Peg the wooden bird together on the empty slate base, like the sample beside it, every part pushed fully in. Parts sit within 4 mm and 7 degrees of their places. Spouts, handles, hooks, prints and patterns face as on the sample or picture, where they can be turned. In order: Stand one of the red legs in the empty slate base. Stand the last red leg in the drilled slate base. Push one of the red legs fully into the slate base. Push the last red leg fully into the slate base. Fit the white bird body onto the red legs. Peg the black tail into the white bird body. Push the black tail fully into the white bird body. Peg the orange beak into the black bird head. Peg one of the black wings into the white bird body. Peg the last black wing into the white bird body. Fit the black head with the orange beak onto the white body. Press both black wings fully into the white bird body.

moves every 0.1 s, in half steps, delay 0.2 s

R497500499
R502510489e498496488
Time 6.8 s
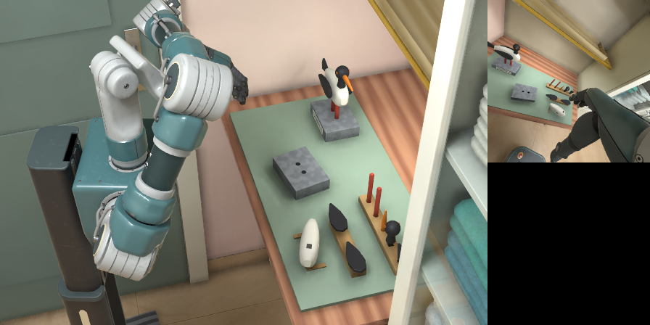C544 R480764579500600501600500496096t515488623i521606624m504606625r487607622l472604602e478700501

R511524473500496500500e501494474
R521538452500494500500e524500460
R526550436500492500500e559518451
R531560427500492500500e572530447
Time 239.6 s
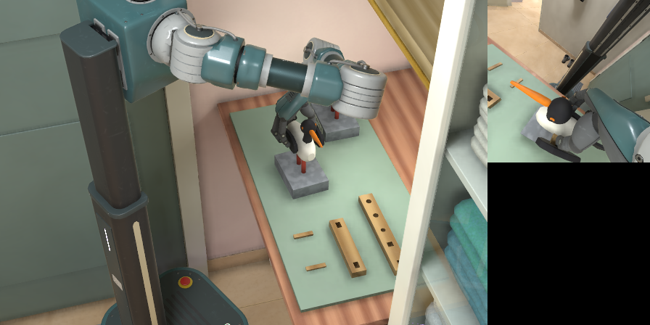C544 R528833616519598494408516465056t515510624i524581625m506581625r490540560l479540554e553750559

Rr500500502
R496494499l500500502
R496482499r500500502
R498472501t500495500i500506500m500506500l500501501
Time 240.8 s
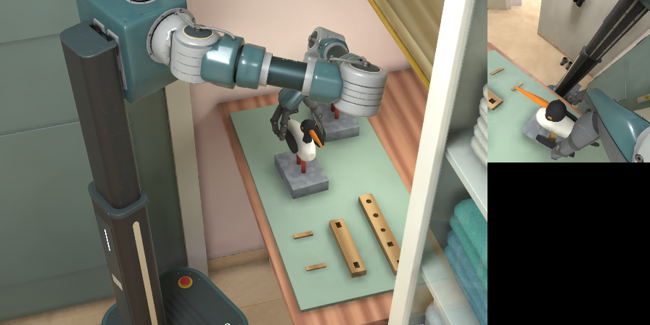C544 R529825617516599493407512465096t515491624i524603625m506602625r490540566l479539560e553748558

R506498506495500515500
R506498506495500515500
R508500506496500512500
R505500502495502510500
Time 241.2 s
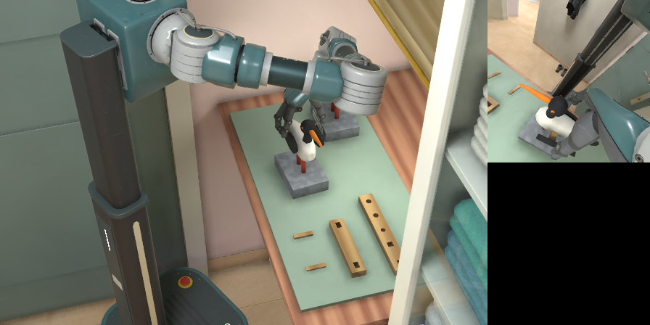C544 R531825618505599489406501465096t515491624i524603625m506602625r490540566l479539560e553749561

R501500502
hold
hold
hold
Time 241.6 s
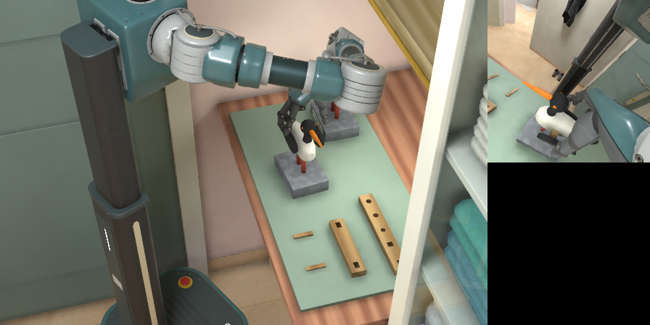C544 R532825618498599487406494466096t515491624i524603625m506602625r490540566l479539560e553750563

R497506499
R497514499
R499522498499500503500
R499524498
R499526496499500504500
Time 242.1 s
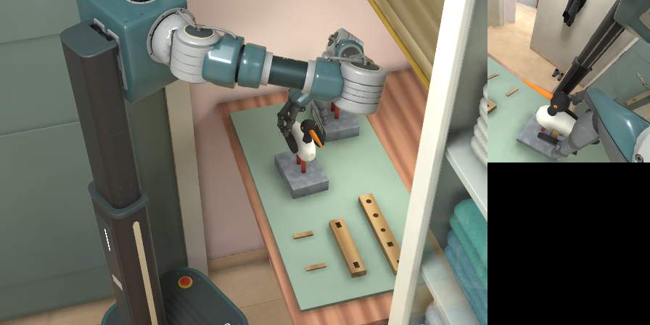C544 R532827618499599487406494466096t515491624i524603625m506602625r490540566l479539560e553750563

R497526497499500504500
R497522499
R498516501498500501500t500504500i500499500m500498500
R498510501t500506500i500497500m500495500
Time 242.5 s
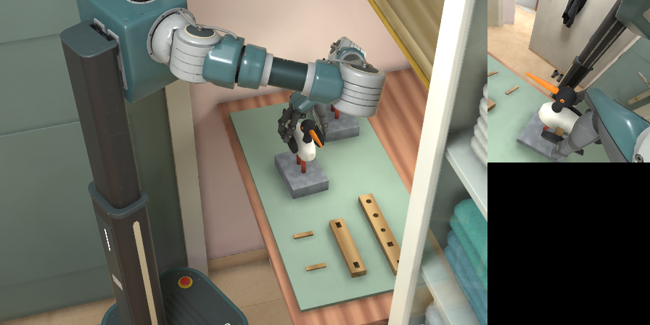C544 R532832617496599486406491466096t515491624i524603625m506602625r490540566l479539560e553753564

R497508499t500505500i500496500
Rt500505500i500496500m500495500e501496504
Rt500506500i500496500m500495500
Rt500505500i500496500m500495500
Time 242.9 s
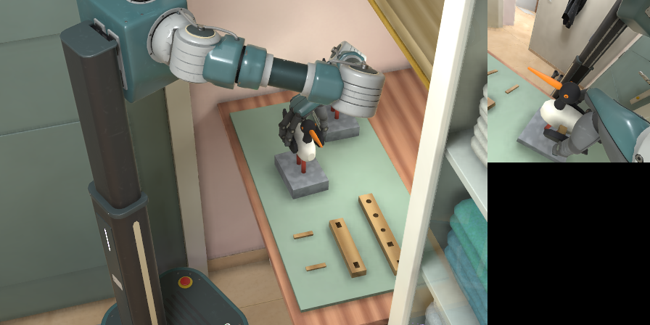C544 R532835617495599485406490466087t515497624i524599626m506598625r490540566l479539560e553755565

Rt500506500i500501500m501500500
R494498500501500497500i500499500m500498500
Rt501516501i499493501m500492500r500500498l500500498
R491498499501500497500t501528499i499485501m499485499r500500497l500500497
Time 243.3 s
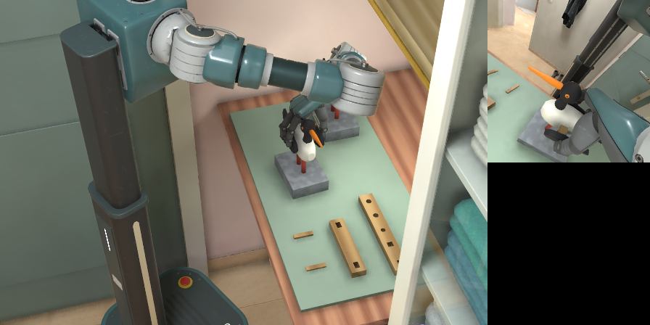C544 R532835617495599485406490466080t515502624i524597625m507595625r490540566l479539560e553754566

R490500497501500497500t502537496i499482501m499482498
R490500497501500497500i499484501m500483498r500500497l501500497
R491502499t501534493i499482499m500481497r500500497
R493504498t501530493i499479498m500478496r500500497l501501498
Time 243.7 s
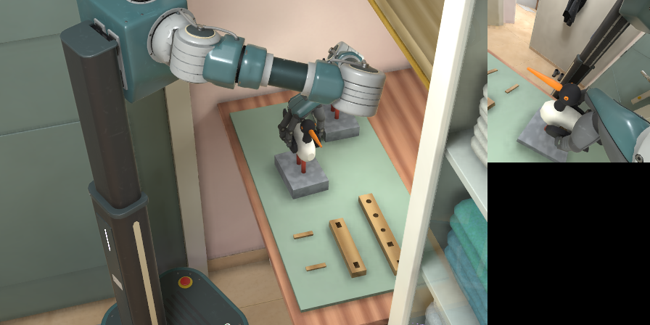C544 R531835617497599486406493466062t516513625i523590626m506589625r491540563l479539557e553754565

R491504499t500531493r499500497l500500498
R493504498501500497500t500532492i499482498m500481496r499500497l500500498
Rt500534492m500483497l500500498
Ri499484499r500501498l500501498
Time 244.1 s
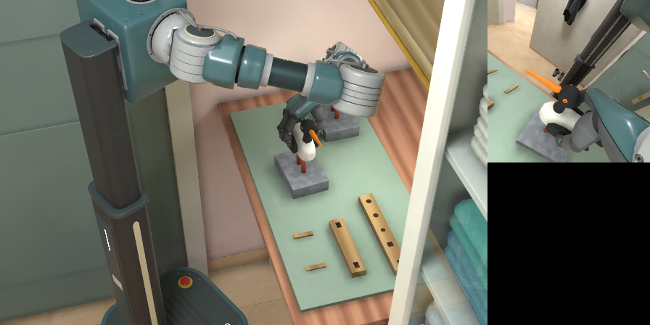C544 R530835617498599486406493466059t516512625i524586626m506586625r490540560l479539554e553753564

hold
Rr500501499l500501499
Rm499483497r500501499l500501499
Rr500501499
Rt500534492r500502499l500501500
Rl500501500
hold
Rt500534492
hold
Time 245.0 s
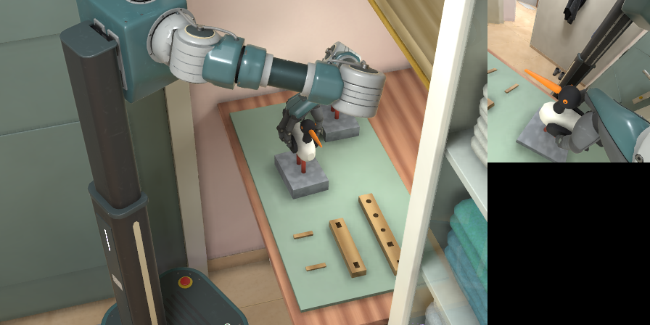C544 R530835617499599487406494466059t516512624i524586626m506586625r490543556l478542551e553753564

hold
Rt499534492
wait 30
Rt499534492
hold
R498502501500502500500
R500502500500504500500
R500500500500506500500
R500500500500506500500
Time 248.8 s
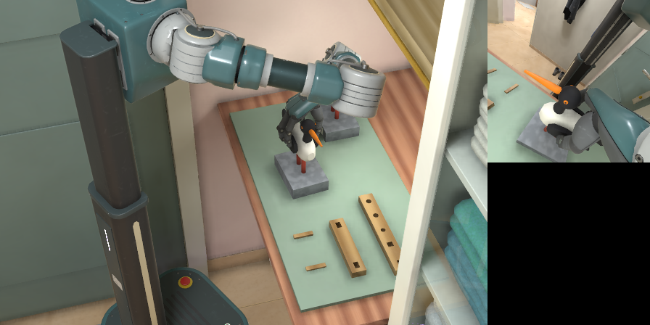C544 R530835617499599487406495467059t514512624i524586626m506586625r490543556l478542551e553753564

R500500500500506500500t502534493
hold
Rt504534493i499484499
hold
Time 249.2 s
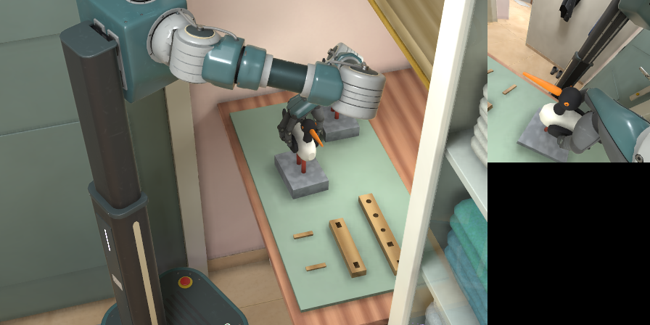C544 R531835616498599487405494471059t512512624i524586626m506587625r490543556l478542551e553753563

hold
Rt505534493
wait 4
Rt505534493
hold
Rt506534493
hold
hold
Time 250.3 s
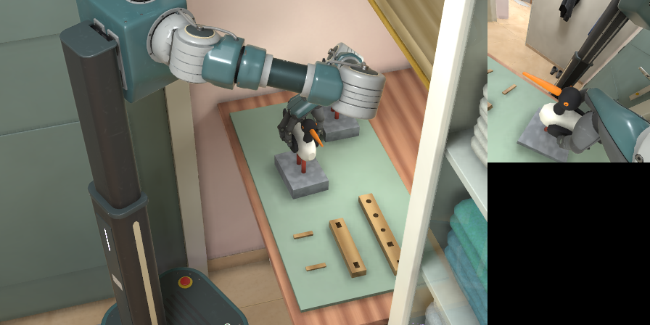C544 R531835616498599487405494470059t513512624i524586626m506587625r490543556l478542551e553753562

R497500499500506500500
R499502498500510500500t505534492
R499502498500510500500
hold
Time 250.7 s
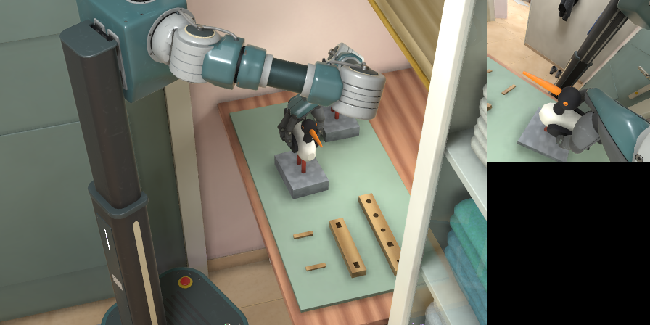C544 R531835616498599487404494472059t514512624i524586626m506586625r490543556l478542551e553753562

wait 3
Rm499482497
hold
hold
Rt506534493
hold
hold
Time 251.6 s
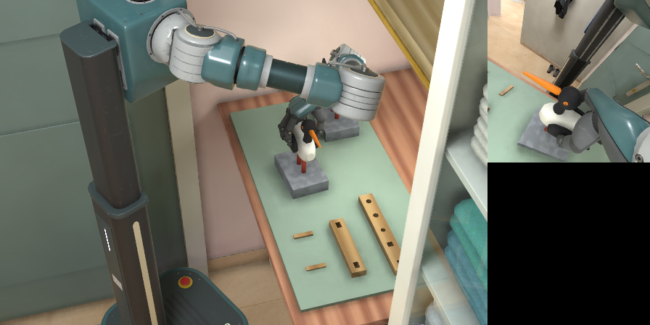C544 R531835616497599487403494475059t514512624i524586626m506586625r490543556l478542551e552753561

Rt505534492
hold
R497500499498496501500
R497500499498492501500
R497500499500492500500
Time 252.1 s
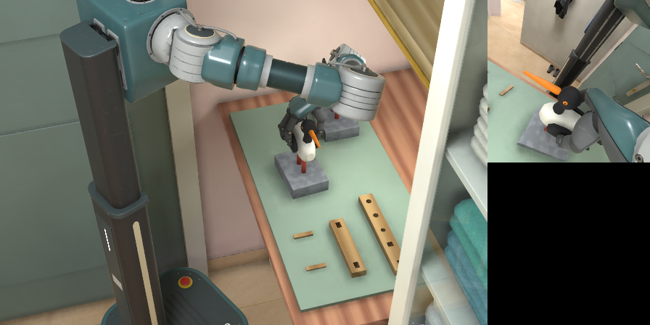C544 R531835616497599487403494475059t515512624i524586626m506586625r490543556l478542551e552753561

hold
Rt502534492
hold
hold
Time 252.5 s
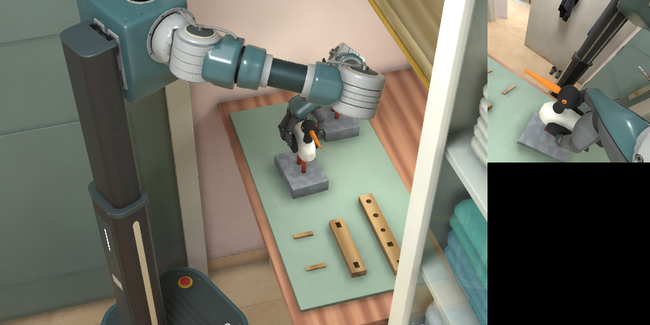C544 R531835616498599487404494471059t517512624i524586626m506586625r490543556l478542551e552753562

hold
Rt502534492
hold
Rt501534492
hold
hold
hold
hold
hold
Rt501534492
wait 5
Rt501534492
hold
hold
hold
Rt501534492
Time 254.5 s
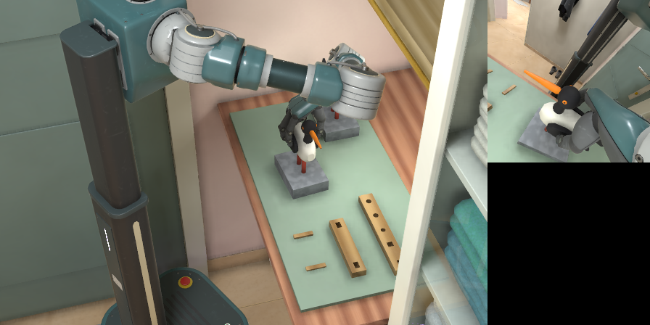C544 R531835616498599487404494471059t515512624i524586626m506586625r490543556l478542551e552753562

hold
hold
Rt500534492
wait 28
R496502499
R494502500
hold
hold
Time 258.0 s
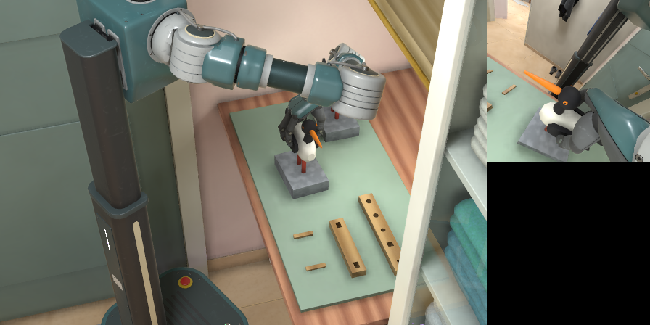C544 R531835616498599487404494471059t514512624i524586626m506586625r490543556l478542551e552753562

hold
Rt502534493
hold
Rt501526495i499488499m500487498
R496500499t500509499i500496500m500495500
R497498499t500499500i500501500m500501500
Ri500502500m500501500
Rt500499500i500502500m500502500
Rt500499500i500502500m500502500
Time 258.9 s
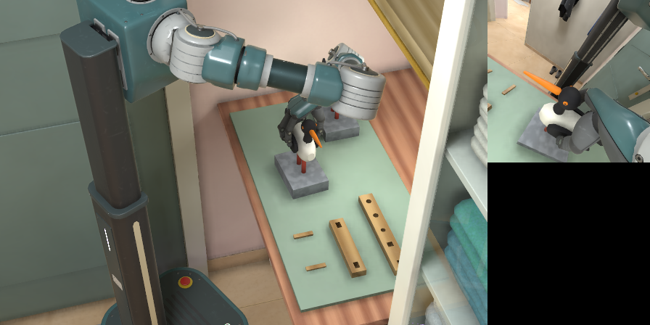C544 R531835616498599487404494471062t514510624i524587626m506587626r490543556l478542551e552753562

Rt500495500i500505500m500506500r500499501l500499501
Rt501487500i500511500m500510500r500497503l500500503
Rt501490500i500509500m500507500r500498506l500499504
Ri500503500m500502500r500499504l501497504
R497484503i500498500m500498500r500500503l501498504
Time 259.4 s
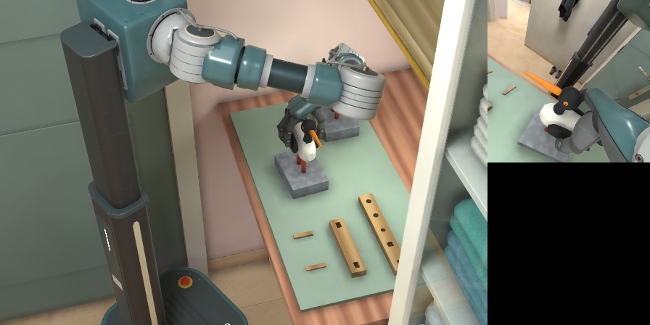C544 R531834616498599487404494471077t514503624i524595626m506594626r490541557l478541552e552753562

R496456508t500501500i500496500r500500502l501499504
R497426514r500500502
R495406523r500500502
R495408527r500500502l500500501
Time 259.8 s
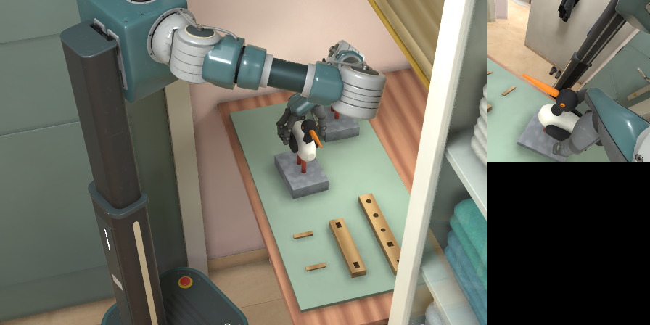C544 R531831617498599487404494471083t515498624i524596626m506596626r490540563l479539558e553752561

R492424526r500500502
R493448517
R495468510
R496482506
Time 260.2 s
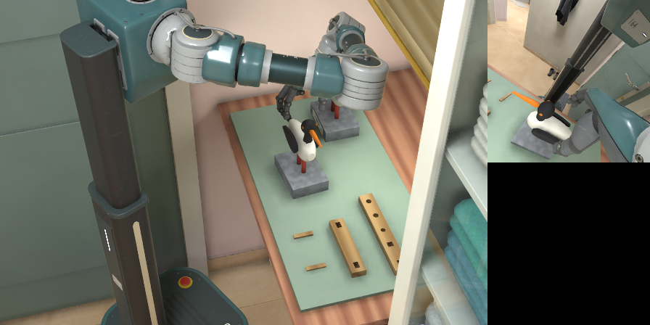C544 R530814622498599487404494471081t515499624i524595626m506595626r490540565l479539559e554746562

R497492503
hold
hold
R496498501
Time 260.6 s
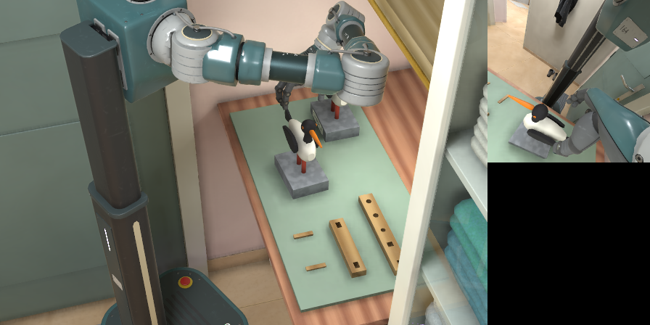C544 R530809623498599487404494471081t515499624i524595626m506595626r490540566l479539560e554744563

hold
R496500501499500498500
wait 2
R497498499
hold
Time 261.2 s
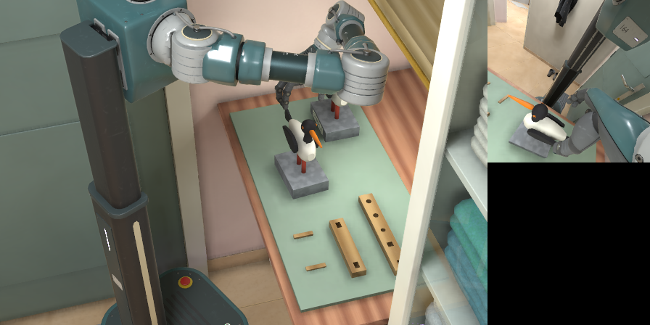C544 R530809623498599487404494471081t515499624i524595626m506595626r490540566l479539560e554744563

hold
hold
hold
hold
hold
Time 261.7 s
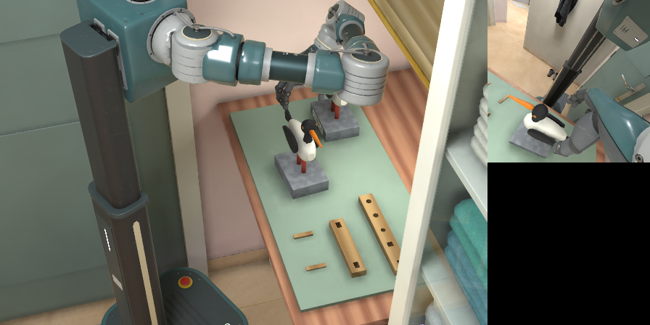C544 R530809623498599487404494471081t515499624i524595626m506595626r490540566l479539560e554744563

hold
hold
hold
hold
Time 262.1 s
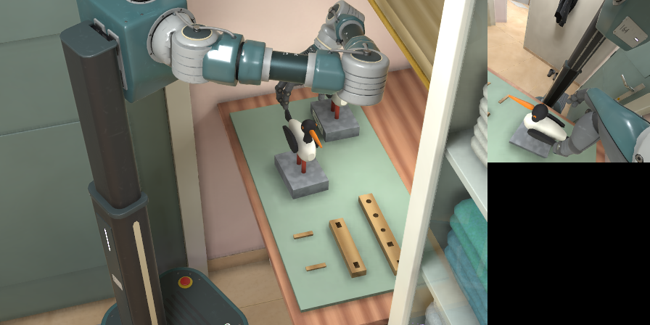C544 R530809623498599487404494471081t515499624i524595626m506595626r490540566l479539560e554744563

done
